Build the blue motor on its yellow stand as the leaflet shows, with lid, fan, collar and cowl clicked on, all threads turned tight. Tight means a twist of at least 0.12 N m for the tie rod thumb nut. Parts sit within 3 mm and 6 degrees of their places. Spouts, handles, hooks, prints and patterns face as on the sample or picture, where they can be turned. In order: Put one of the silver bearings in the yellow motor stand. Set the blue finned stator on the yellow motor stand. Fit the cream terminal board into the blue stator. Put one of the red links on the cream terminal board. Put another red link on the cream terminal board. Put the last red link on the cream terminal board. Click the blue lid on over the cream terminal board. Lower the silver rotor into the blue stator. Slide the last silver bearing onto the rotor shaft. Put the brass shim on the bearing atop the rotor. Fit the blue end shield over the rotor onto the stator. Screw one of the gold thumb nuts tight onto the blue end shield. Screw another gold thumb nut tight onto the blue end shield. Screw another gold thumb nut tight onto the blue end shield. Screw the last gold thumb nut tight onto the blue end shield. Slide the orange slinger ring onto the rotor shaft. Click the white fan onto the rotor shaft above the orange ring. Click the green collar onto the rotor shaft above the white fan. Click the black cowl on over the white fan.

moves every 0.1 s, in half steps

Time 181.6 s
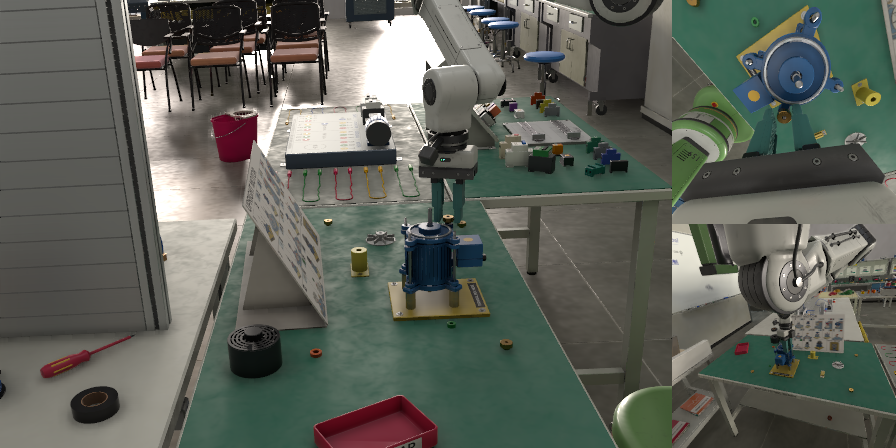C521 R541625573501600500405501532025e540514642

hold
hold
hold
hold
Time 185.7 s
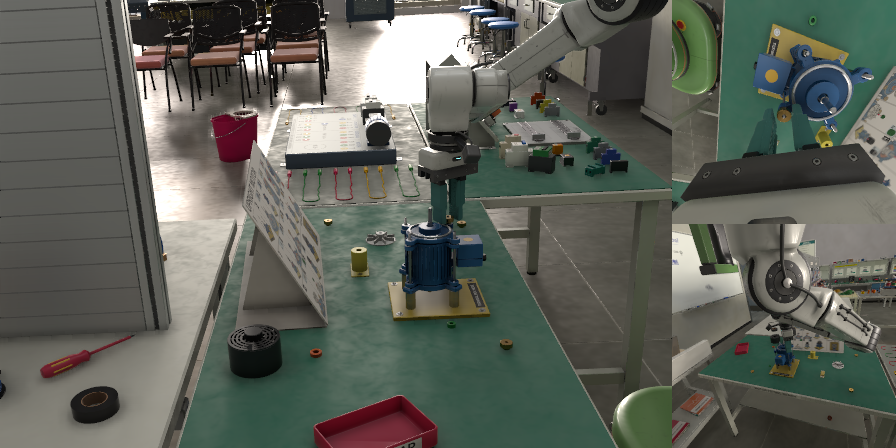C521 R540625573500600500412500452025e567586653

R502500499500474500500e487480506
R500500500500430500500
R500500500500396500500
R500500500500384500500e467438516
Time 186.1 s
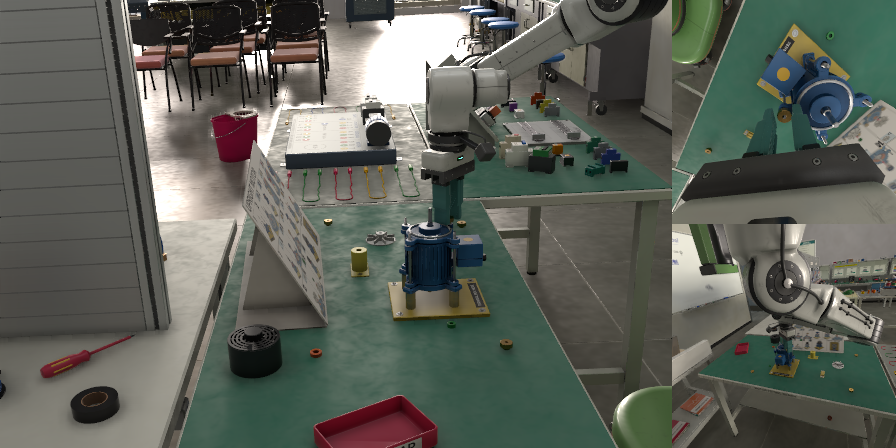C521 R541625573500600500440500420025e563579655

R502498499500384500500
R500498500500384500500
R499498498500382500500e471438508
R500500500500382500500
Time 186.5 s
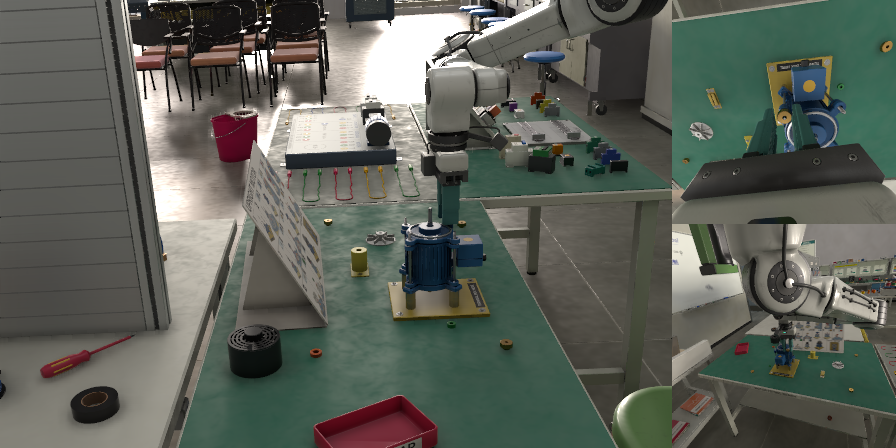C521 R541625573500600500509500400025e557567657

R500500500500384500500
R502500499500384500500e477444500
R500498500498384501500
R500498500498384501500
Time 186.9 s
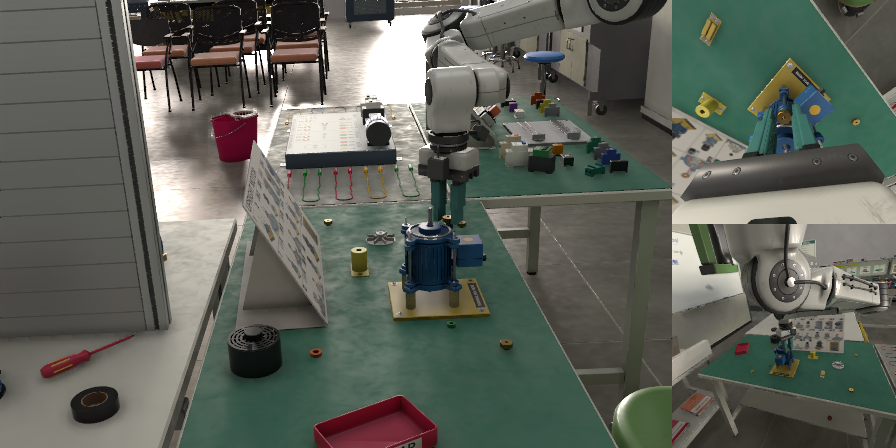C521 R541625573500600500580500440025e552555658

R500498500500384500500e480446495
R502498499500382500500
R500498500500382500500e480444489
R500500500500384500500
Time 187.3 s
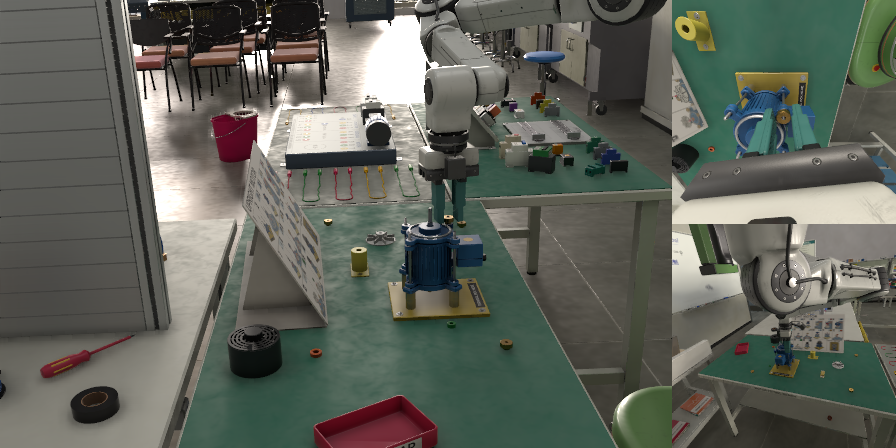C521 R541625573501600500596500529025e548544656

R500500500499384502500e486448487
R500500500498384501500
R500498500500382500500
R500500500500382500500
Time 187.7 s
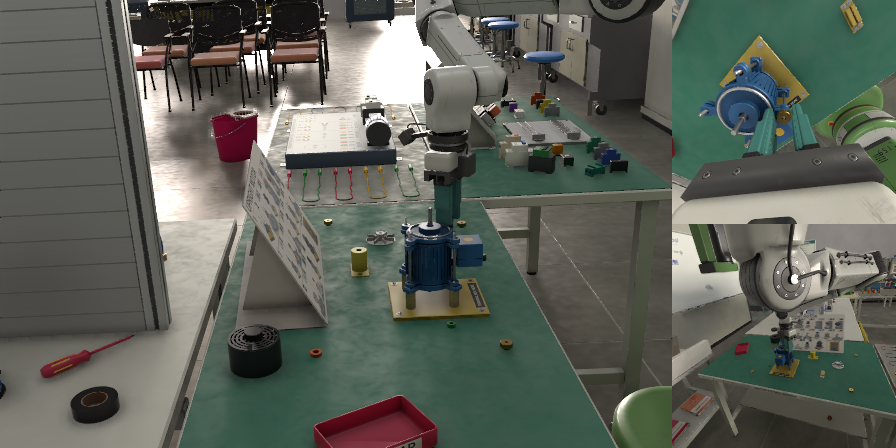C521 R540625573501600500543500590025e545533653

R502498499500384500500
R502498499498384501500e488450474
R500498500498384501500
R500498500501384502500
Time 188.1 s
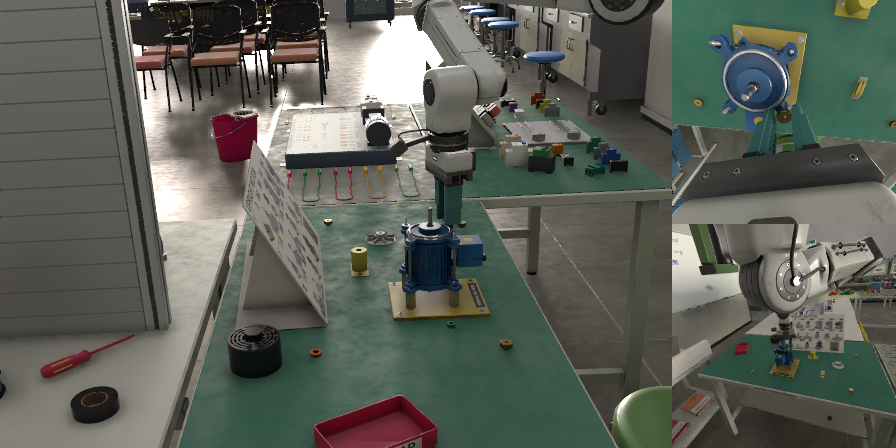C521 R541625573501600499462501592025e542523648

R500498500501382502500
R500500500500382500500e491454469
R500500500500408500500
R500500500500454500500
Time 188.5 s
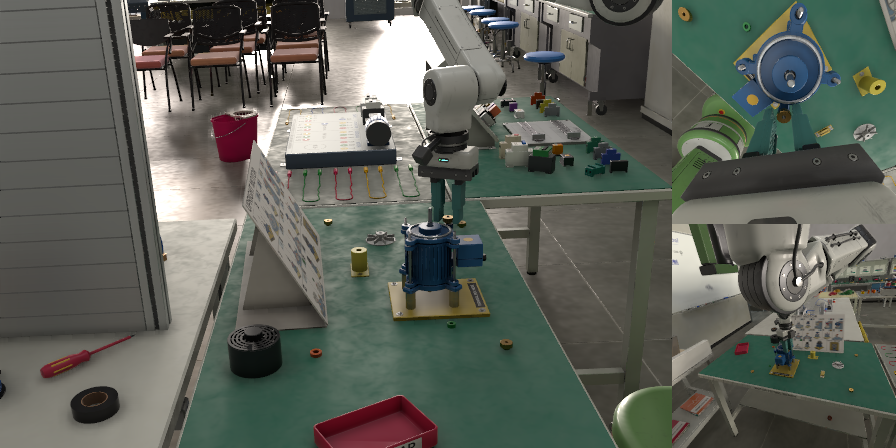C521 R541625573500600500408500539025e540515642

hold
hold
R500498500500500500487
hold
hold
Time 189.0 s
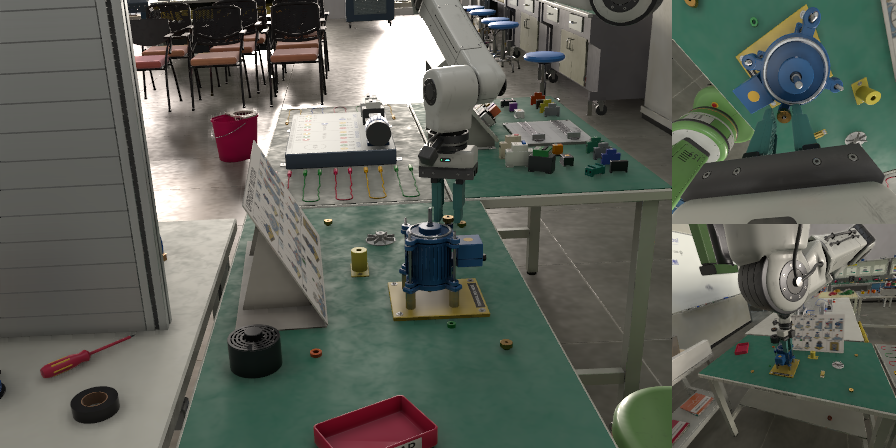C521 R541625573500600500406500533022e540514641

R500500500
hold
hold
R500500500500522500500
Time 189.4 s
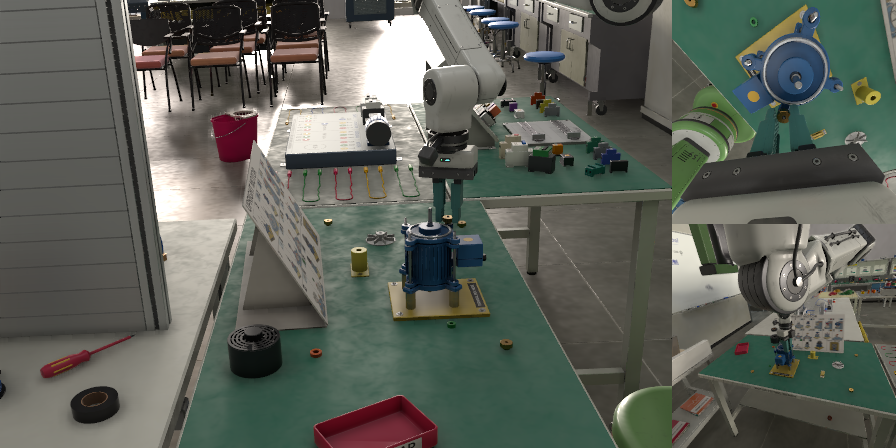C521 R541625573500600500406500534019e540514641

R500500500500560500504
R500500500500590500500
R500500500500600500500e507538523
R500500500500602500500
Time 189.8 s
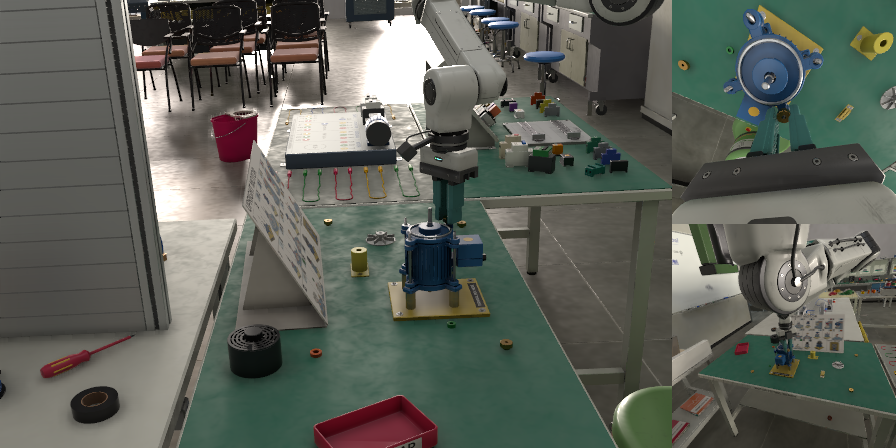C521 R541625573500600500436500577019e541520646

R500500500500602500500
R500500500499602498500
R500500500500602500500e509538524
R500500500500604500504
